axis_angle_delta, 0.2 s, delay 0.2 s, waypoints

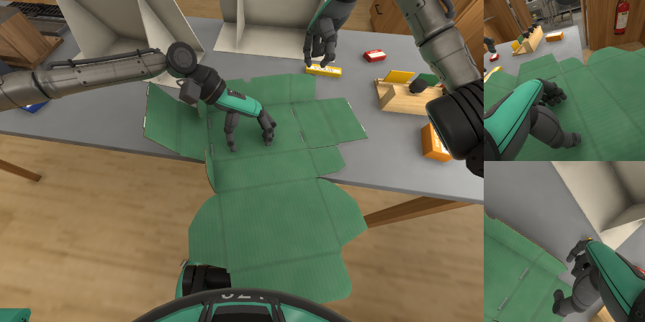R 616 -186 94, -55 -6 -83, 82 14 -55, 36, tips 15 12 112, 15 82 114, 6 44 74, -10 41 66, -21 39 60. L 432 -20 21, -37 -15 -92, -17 98 -9, 68, tips 17 -5 124, 21 -88 126, 4 -88 125, -11 -88 122, -27 -91 109. Base. Head 0 47. Camera 187 0 394, 46 0 -89, 0 -100 0

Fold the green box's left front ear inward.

right position: -3.2 -1.1 -3.5; rotation: 0.58 0.50 0.65 0.6; gripper: 3.7; thumb: 0.0 -0.1 0.0; index: 0.0 0.0 0.0; middle: 0.0 0.0 0.0; ring: 0.0 0.0 -0.1; little: 0.0 0.0 0.0
left position: -0.2 0.1 -1.6; rotation: -0.18 0.96 0.21 0.6; gripper: 6.7; thumb: -0.6 0.0 0.0; index: 0.0 -0.1 0.0; middle: 0.0 0.0 0.0; ring: -0.4 -0.2 0.1; little: 0.0 0.0 0.1
base: 0.0 0.0 0.0
head: 0.1 0.0
